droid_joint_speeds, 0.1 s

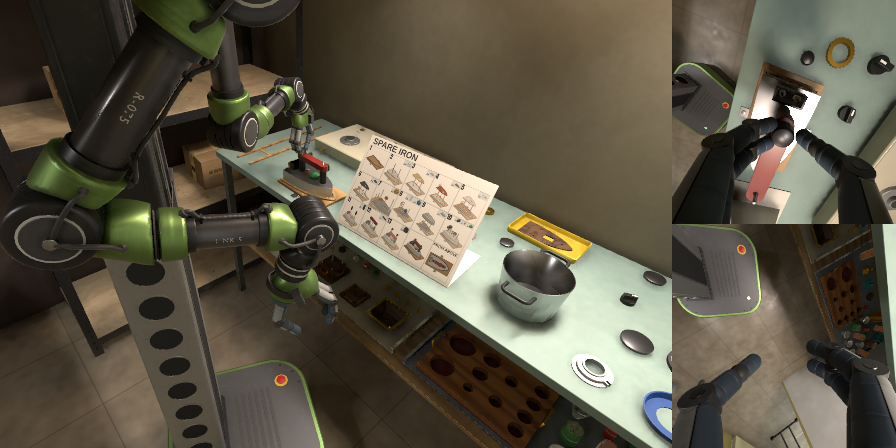R joints -3 -48 130 0 -104 1, 161 -217 152, 31 1 -95, 95 4 31, 49, tips 0 -34 146, 12 32 147, -12 32 147. L joints 54 -4 100 11 -57 163, 343 554 146, 0 0 -100, 77 64 0, 21, tips 0 21 146, 12 -16 147, -12 -17 147. Torso joints 827. Base. Camera 13 -731 775, 28 76 -59, 95 -31 4

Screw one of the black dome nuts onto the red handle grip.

[0.01, 0.00, 0.00, 0.00, 0.00, -0.01, 0.61, 0.000, 0.000, 0.000, 0.000, 0.000, 0.000, 0.000, 0.000, 0.000, 0.07, 0.00, 0.00, 0.18, -0.07, -0.19, 0.86, 0.000, -0.030, -0.011, 0.000, -0.017, -0.006, 0.000, 0.028, 0.003, 0.000, 0.000, 0.000, 0.00]
